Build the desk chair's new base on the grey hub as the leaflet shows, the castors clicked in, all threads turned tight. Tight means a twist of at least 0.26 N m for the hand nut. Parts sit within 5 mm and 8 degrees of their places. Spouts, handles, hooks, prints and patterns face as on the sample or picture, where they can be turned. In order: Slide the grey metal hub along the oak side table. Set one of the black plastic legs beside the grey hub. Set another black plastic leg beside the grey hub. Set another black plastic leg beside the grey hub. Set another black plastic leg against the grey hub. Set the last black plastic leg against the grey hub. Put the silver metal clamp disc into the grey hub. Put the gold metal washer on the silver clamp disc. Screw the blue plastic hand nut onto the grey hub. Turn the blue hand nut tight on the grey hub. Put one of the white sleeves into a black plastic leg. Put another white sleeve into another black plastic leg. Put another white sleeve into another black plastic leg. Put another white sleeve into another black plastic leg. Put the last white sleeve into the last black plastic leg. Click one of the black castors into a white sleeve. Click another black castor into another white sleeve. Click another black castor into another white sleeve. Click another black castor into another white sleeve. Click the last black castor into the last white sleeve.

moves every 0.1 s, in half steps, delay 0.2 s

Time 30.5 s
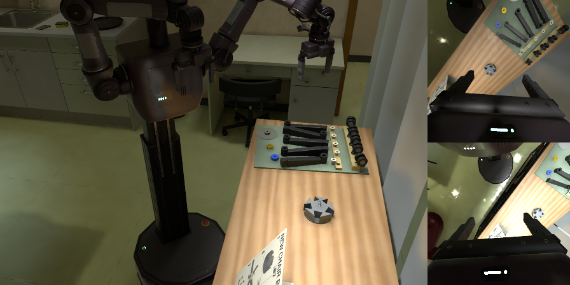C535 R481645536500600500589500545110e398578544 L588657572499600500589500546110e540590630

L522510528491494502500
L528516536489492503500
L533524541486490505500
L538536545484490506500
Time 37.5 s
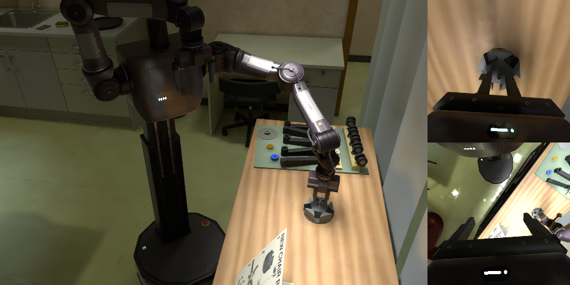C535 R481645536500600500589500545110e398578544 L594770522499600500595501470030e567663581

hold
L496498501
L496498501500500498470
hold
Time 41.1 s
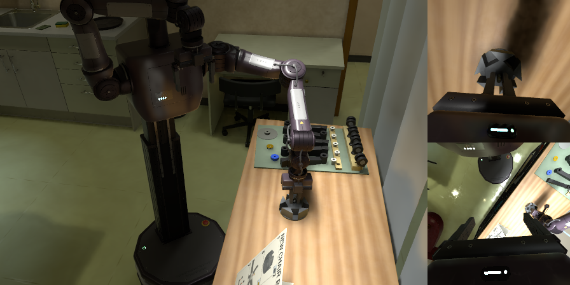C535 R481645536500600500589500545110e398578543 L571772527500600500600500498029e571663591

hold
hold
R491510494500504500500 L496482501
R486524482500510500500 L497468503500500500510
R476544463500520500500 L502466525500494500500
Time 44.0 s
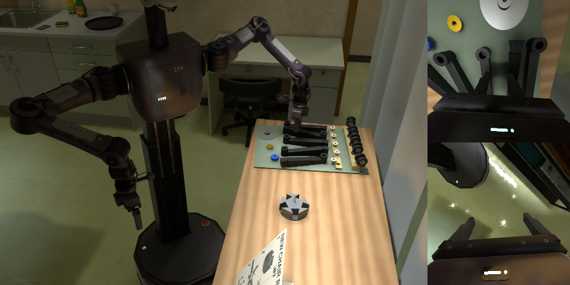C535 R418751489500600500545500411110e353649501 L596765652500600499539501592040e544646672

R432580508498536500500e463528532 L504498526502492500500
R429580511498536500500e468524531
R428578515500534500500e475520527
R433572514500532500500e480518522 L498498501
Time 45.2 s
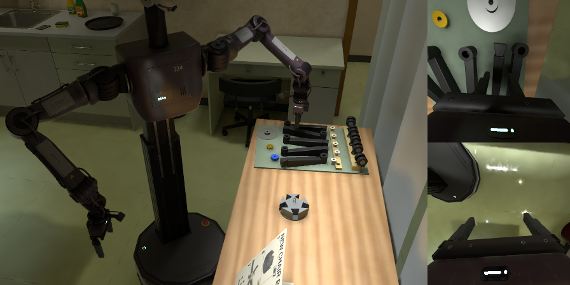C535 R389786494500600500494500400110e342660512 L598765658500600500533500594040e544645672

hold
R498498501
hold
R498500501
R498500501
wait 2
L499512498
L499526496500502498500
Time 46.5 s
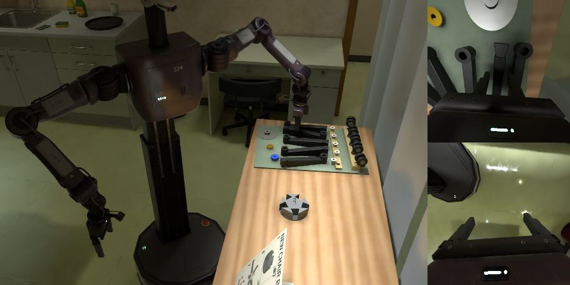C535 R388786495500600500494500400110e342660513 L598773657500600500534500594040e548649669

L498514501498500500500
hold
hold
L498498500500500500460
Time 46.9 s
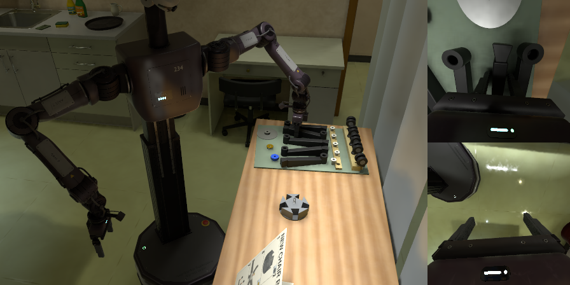C535 R388786495500600500494500400110e342660513 L598779657500600500534500594040e550651667

hold
hold
hold
hold
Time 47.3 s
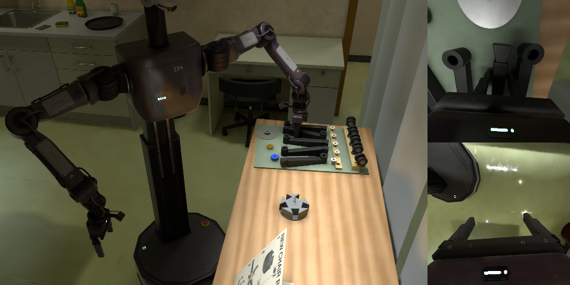C535 R388786495500600500494500400110e342660513 L598779657500600500534500594026e550651667

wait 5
L500500500
hold
hold
L500484500
L499466498
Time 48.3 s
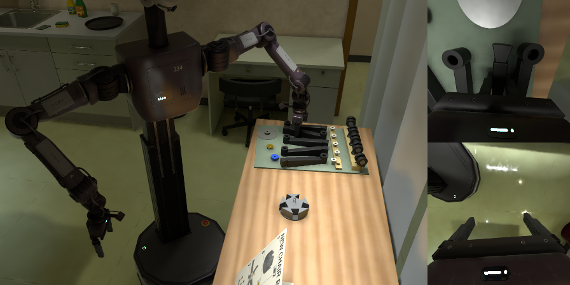C535 R388786495500600500494500400110e342660513 L598779657500600500534500594025e550651667

L497442487
L496424466
L497430437
L499452413500502500500e502500499
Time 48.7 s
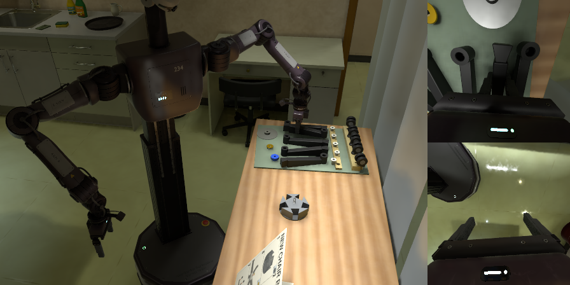C535 R389786495500600500494500400110e342660513 L598770655500600500534500594025e546646670

L500474399
L500488393
L498496392
L497498394498502500500
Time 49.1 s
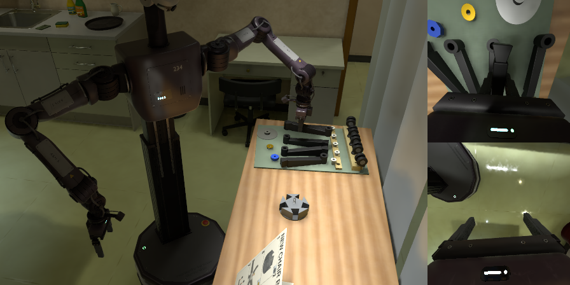C535 R388786495500600500494500400110e342660512 L598761635500600500534500594025e549647667

L497496394
L497496394
L498498392
L499498395500502498500
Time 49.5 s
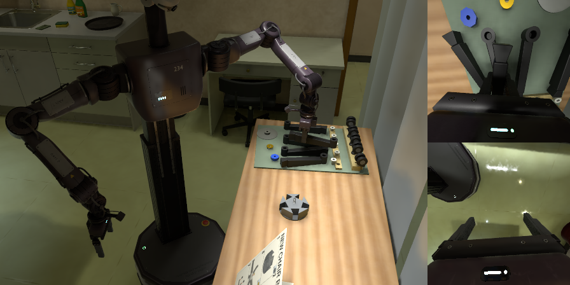C535 R388786495500600500494500400110e342660512 L598761612500600500535500594025e559650657

L499496395
L497496394498502500500
L498496392
L497498394
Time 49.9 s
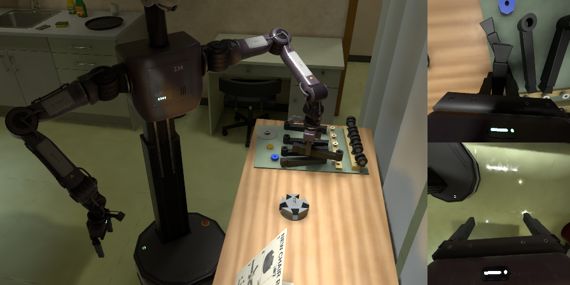C535 R388786495500600500494500400110e342660513 L597761588500600500536500593025e568653642

L497496394
L499496395500502498500e523510401
L499498395e515508399
L499498395498502500500e510510395
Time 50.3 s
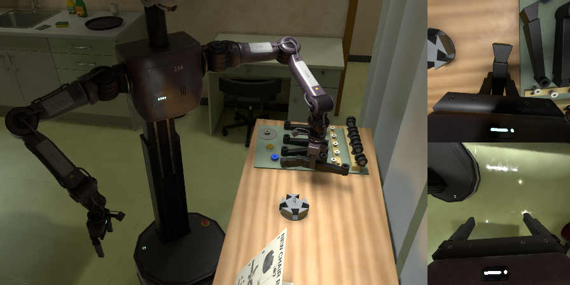C535 R388786495500600500494500400110e342660513 L597761564500600500537500593025e574656622

L497504396498502500500
L499510397
L498516401
L498518407
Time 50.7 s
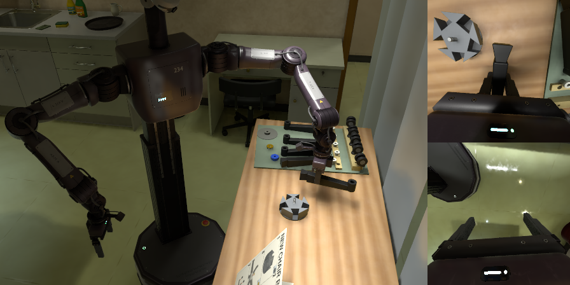C535 R388786495500600500494500400110e341660513 L597762540500600500538500593025e573659600

L499518421499502498500
L500516440
L501510463
L499504479
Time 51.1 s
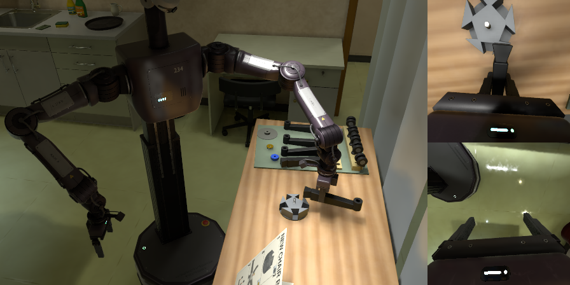C535 R388786494500600500494500400110e341660513 L597767521500600500539500592025e567664580

L500500494
hold
hold
hold
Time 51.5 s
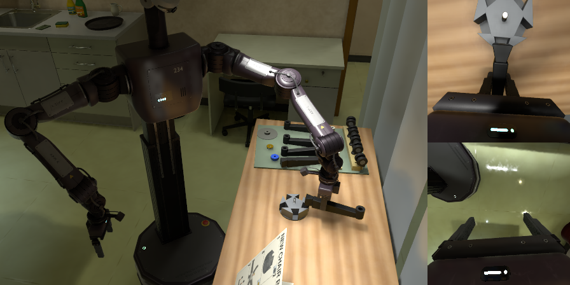C535 R388786495500600500494500400110e341660513 L597768516501600499539500592025e565665577

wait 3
L499498504500500500500
hold
hold
L500496502
hold
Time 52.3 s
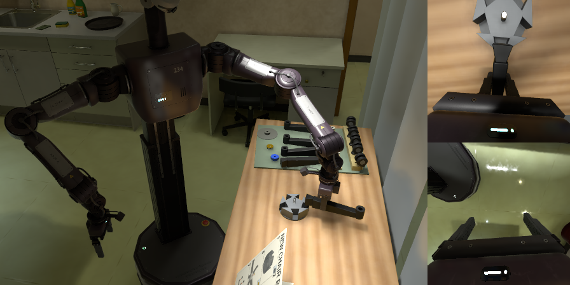C535 R388786495500600500494500400110e341660513 L597768517501600499539500592025e564666576

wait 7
L493498504500500500500
L486498507500502502500
L488502507
L492504506500500500500
L495510505
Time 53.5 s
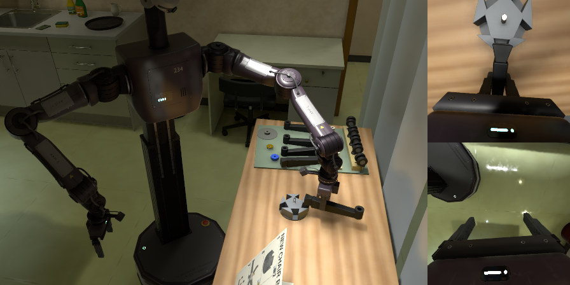C535 R388786495500600500494500400110e341660513 L595768517500600499539501592025e565666578

L497514503
L500516502
L500516502
L498520501
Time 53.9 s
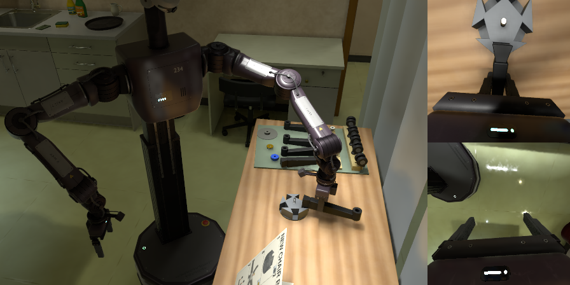C535 R388786495500600500494500400110e341660513 L595771518500600500539500592025e564667577

L499524504
L499526504
L500524502
L500518502
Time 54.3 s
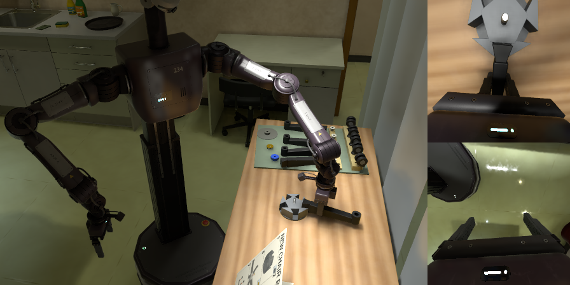C535 R388786495500600500494500400110e341660513 L595777517499600500539501592025e562671574

L498510501
hold
L497498503
hold
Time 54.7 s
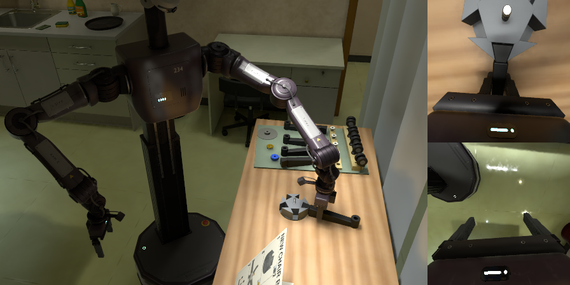C535 R388786495500600500494500400110e341660513 L595781517500600500539500592025e560673573

hold
L497500503500500500514
hold
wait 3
L499498504
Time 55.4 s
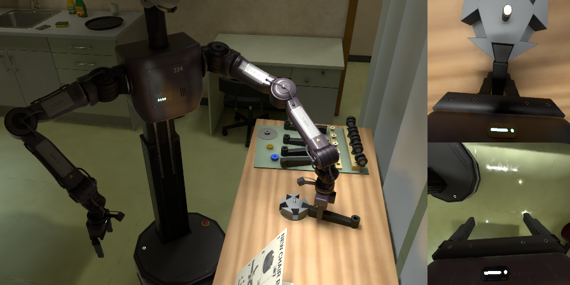C535 R388786495500600500494500400110e341660513 L595781517500600500539500592034e560673573

hold
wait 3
L499484504
L499468506e511476505
L498450518500496500500
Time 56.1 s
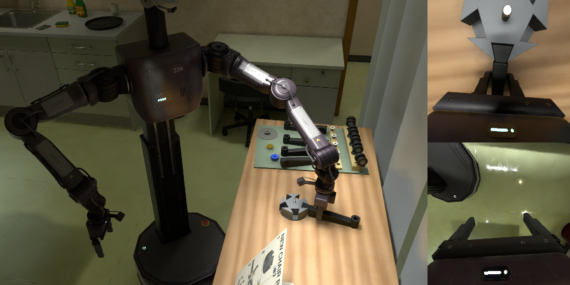C535 R388786495500600500494500400110e341660513 L595781517500600500539500592039e561673573

L494440533500492500500
L491446562500486502500
L488458588500482502500
L489472602500480500500
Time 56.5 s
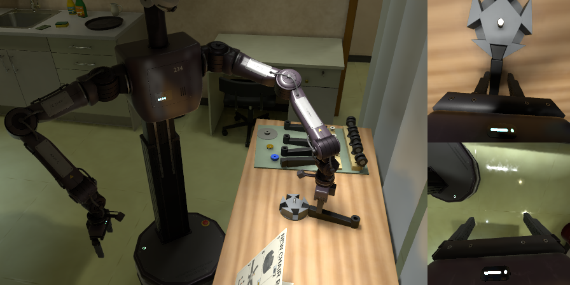C535 R388786494500600500494500400110e342660513 L594770522500600500535500594039e569664586

L486486606500482500500e519480599
L484496605501482502500
L485498603501482502500
L486500606500484500500
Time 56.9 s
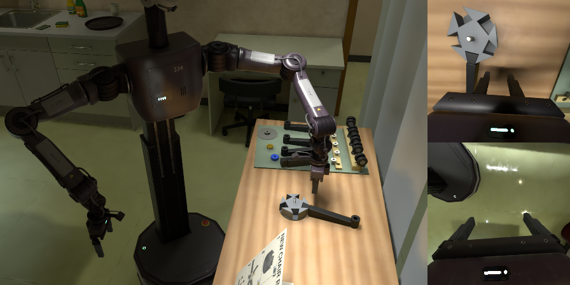C535 R388786495500600500494500400110e342659513 L592765544500600499521501598039e574659610

L486498606500484500500
L486498608500484500500
L486498606500484500500
L487500602500482500500
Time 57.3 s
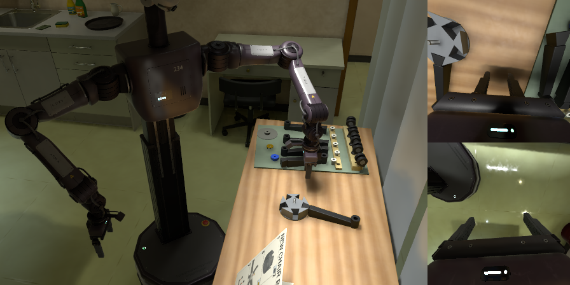C535 R388786495500600500494500400110e342659513 L589765567500600500509500600039e572656631

L487500594500482500500
L488500582500484500500e471486557
L490500564500486500500e476492546
L494498542500490500500e485494529
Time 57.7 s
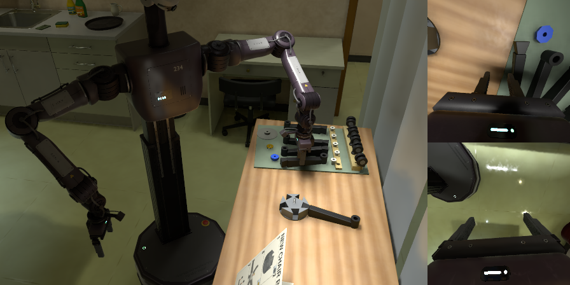C535 R388786495500600500494500400110e342660513 L587765589501600500495500600039e565651647

L498498526500494500500e492494515
Le499498506
hold
L498498501
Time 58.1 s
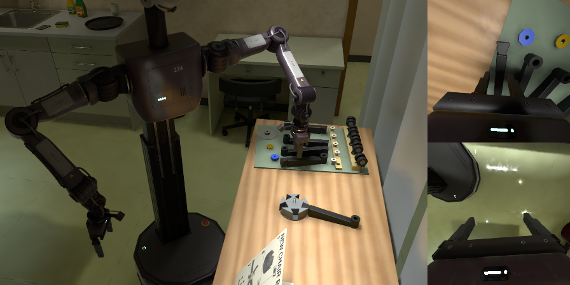C535 R388786495500600500494500400110e342660513 L586765597501600500489500599039e563650652

hold
hold
hold
L498508501
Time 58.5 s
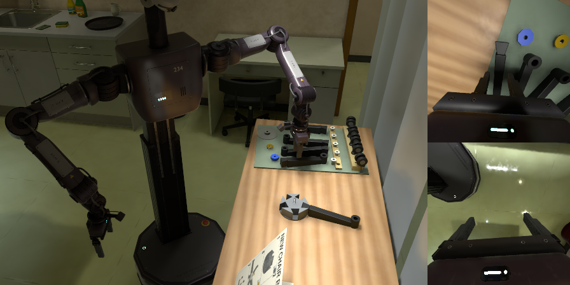C535 R388786495500600500494500400110e342660513 L586765597501600500489500599039e562650652

L497518503501500502500
L497528503
L498538501
L498542501
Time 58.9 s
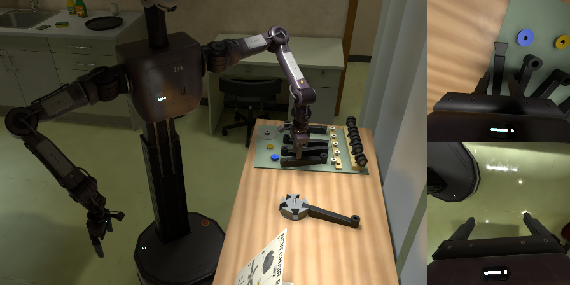C535 R388786495500600500494500400110e342660513 L586769597499600501489499599039e564651650

L498540501
L498530500
L498518501
L500506502
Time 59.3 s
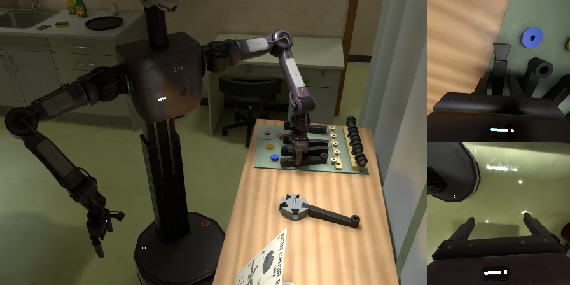C535 R388786495500600500494500400110e342660513 L585777597499600501489499599039e567653645

hold
hold
L498500501500500500461
hold
hold
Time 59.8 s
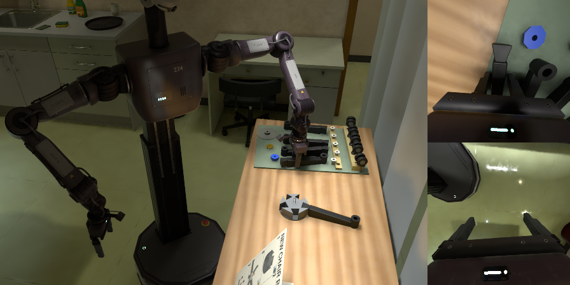C535 R388786495500600500494500400110e342660513 L585778597499600500489499599039e567654644

hold
hold
hold
hold
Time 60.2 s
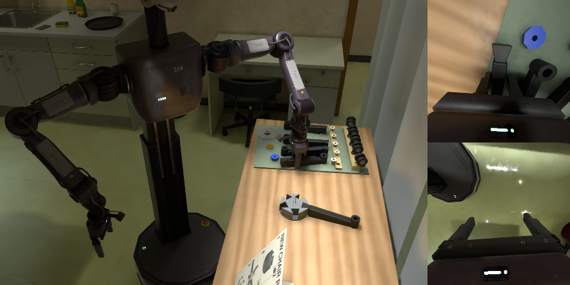C535 R388786495500600500494500400110e342660513 L585779597499600501489499599025e567654644

hold
L500484500
L499468498500502500500
L495460478500514500500
L492458459500526500500
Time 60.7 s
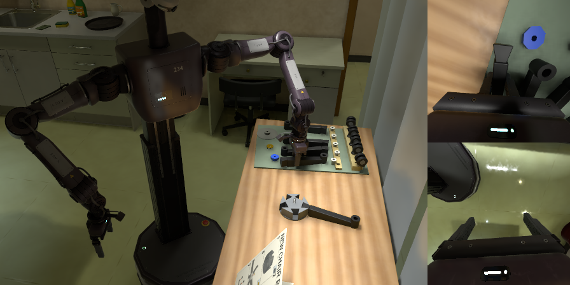C535 R388786495500600500494500400110e342660513 L586777597499600500489499599025e566653646

L490460442500534498500
L486466431500536498500
L487470429500536500500
L487470429500536500500
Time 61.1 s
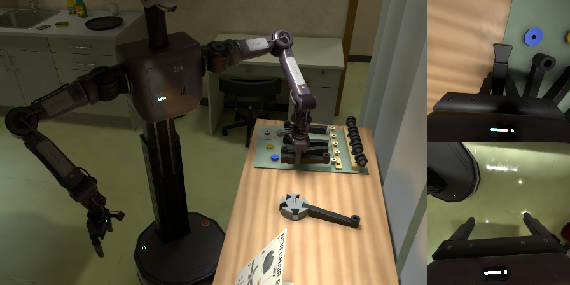C535 R388786495500600500494500400110e342660513 L584768587500600501509499600025e568654642

L489470429498536500500
L487472429498536500500
L487474429500536500500e519502441
L487474429500536498500
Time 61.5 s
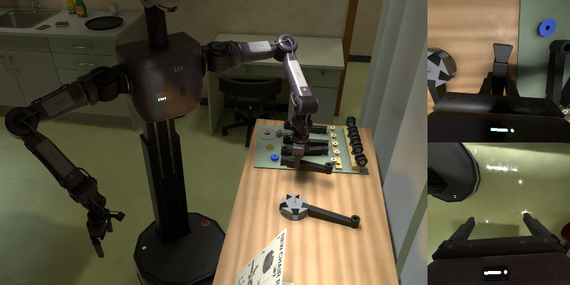C535 R388786495500600500494500400110e342660513 L581762571499600500536500593025e571656633

L489476427500536498500
L487480429500536500500
L485482426498536500500
L486486424499536498500
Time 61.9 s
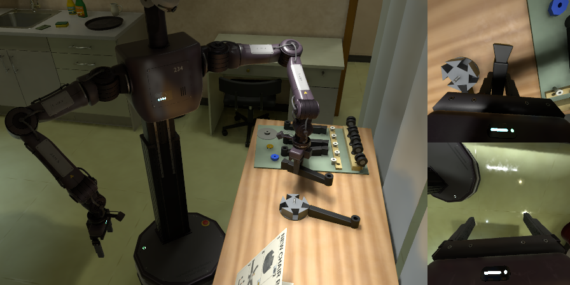C535 R388786495500600500494500400110e342660513 L578758555500600501561499579025e574656619

L488490425499538498500
L488492425500536500500
L488494425500536500500
L486496424498536500500
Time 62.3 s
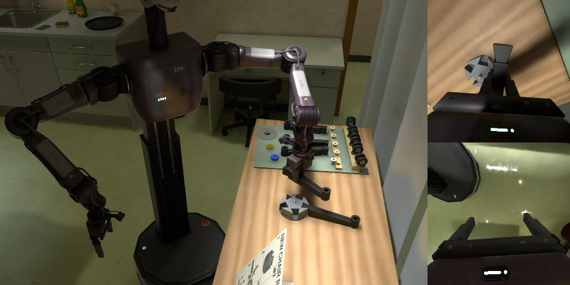C535 R388786495500600500494500400110e341660513 L576755538500600501581499559025e574657604

L487500427499536498500e483498419
L487502427499536498500e478496416
L487508427498536500500
L488518431498536500500
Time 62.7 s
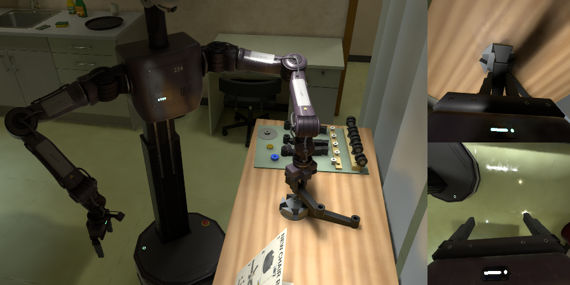C535 R388786495500600500494500400110e342660513 L573755521501600501594499535025e570657587

L491530438500536500500
L491536444498534500500
L492536459499528498500
L496532476499520498500
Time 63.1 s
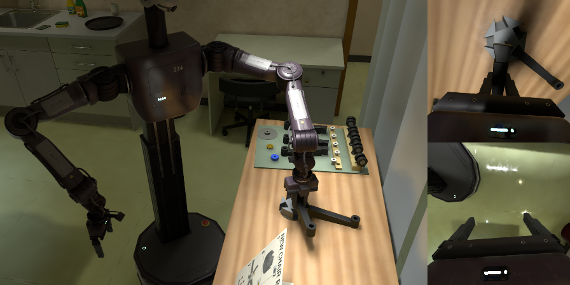C535 R388786495500600500494500400110e342660513 L570761506500600501600500508025e562661571

L498522485498514500500
L499514496500508500500
L500504500498504500500
hold
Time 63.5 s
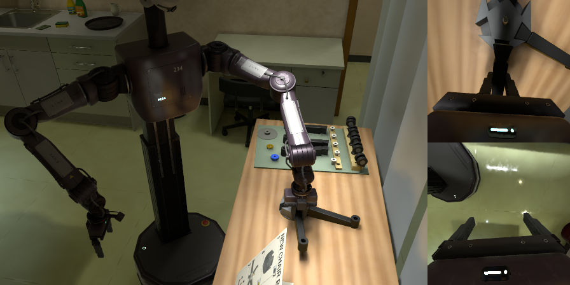C535 R388786495500600500494500400110e342659513 L569768500501600501600499493025e557664565

hold
L500496502
hold
hold
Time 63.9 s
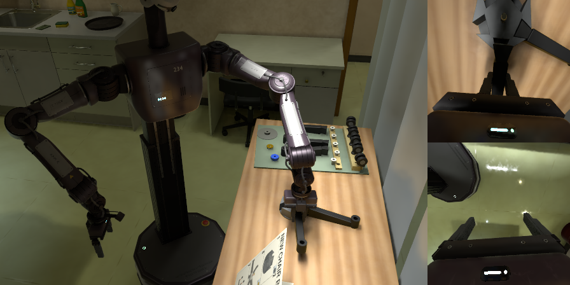C535 R388786495500600500494500400110e342660513 L569768500501600500600499492025e557664565

L499498504500500502500
hold
L499498504500500500500
hold
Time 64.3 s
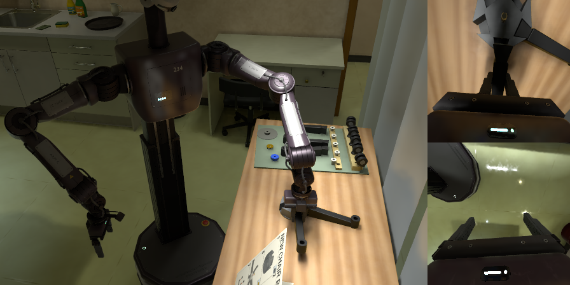C535 R388786495500600500494500400110e342660513 L569768500500600500600500492025e557664565

L501496502
hold
hold
hold
